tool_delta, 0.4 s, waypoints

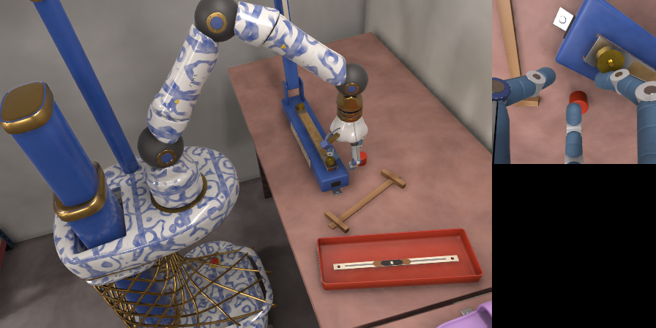R 158 800 775, 0 100 1, -21 -1 98, 44, tips 0 -30 146, 24 20 146, -25 14 146. Camera 1662, -10 71 70, 99 15 0

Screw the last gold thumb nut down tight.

R519482501500500500497t500501500i500492500m500500500
